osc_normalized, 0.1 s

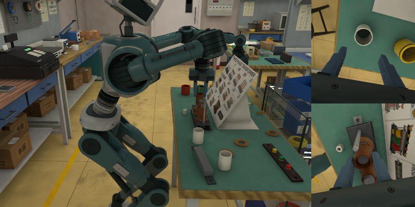R 355 1 105, 0 0 -100, 100 -1 0, 34. L 607 317 103, 0 0 -100, -100 1 0, 62. Base. Camera 158 -1161 525, -1 93 -37, 100 1 0

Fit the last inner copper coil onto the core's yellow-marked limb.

[0.001, -0.004, -0.030, 0.000, 0.000, 0.000, 0.48, 0.000, 0.000, 0.000, 0.000, 0.000, 0.000, -0.13, 0.000, 0.000, 0.000]
